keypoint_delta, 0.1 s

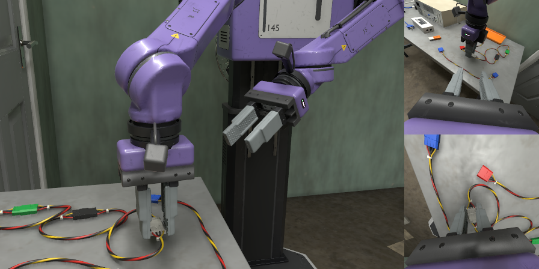R -61 279 496, 0 100 0, -95 0 -31, 23. L 66 189 619, -65 50 -57, -66 0 75, 39. Camera 1115, 0 28 96, 100 -1 0

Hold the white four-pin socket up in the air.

R516470516478499488520499513 L500499501
